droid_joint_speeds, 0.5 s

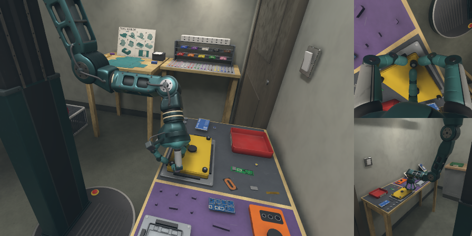R joints 2 11 80 -35 -70 -117, 480 -75 874, 0 0 -100, -52 86 0, 26, tips 0 -22 136, 18 10 137, -18 10 136. Torso joints 829. Base. Camera 585 -542 1305, -18 86 -48, 97 24 6

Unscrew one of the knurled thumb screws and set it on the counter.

[-0.04, 0.43, -0.66, -0.08, -0.97, 1.63, 0.82, 0.000, 0.000, 0.000, 0.000, 0.000, 0.000, 0.000, 0.000, 0.000, 0.000, 0.000, 0.000, 0.000]
